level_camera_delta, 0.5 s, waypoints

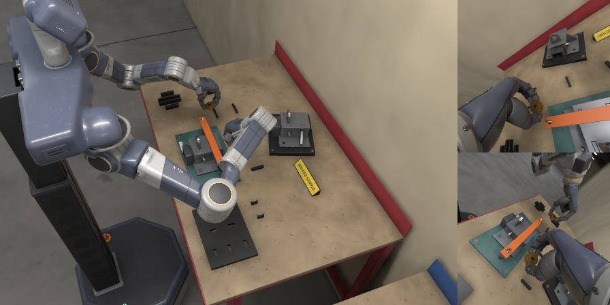R 18 1025 909, -1 100 0, -56 -1 83, 23, tips 14 27 125, 24 64 125, 6 65 125, -10 42 56, -22 42 50. L -76 1025 1118, 0 100 0, -83 0 -56, 23, tips 15 -26 124, 24 -64 126, 6 -65 125, -10 -43 56, -22 -42 51. Base. Camera 1197, 0 76 65, 100 0 0

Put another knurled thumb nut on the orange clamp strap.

R496498503500500499485t502520495i499492498m500490496r499499501l501500500 L496500503500500499485t503482495i498510497m500507497r500500500l500501500 B466548448
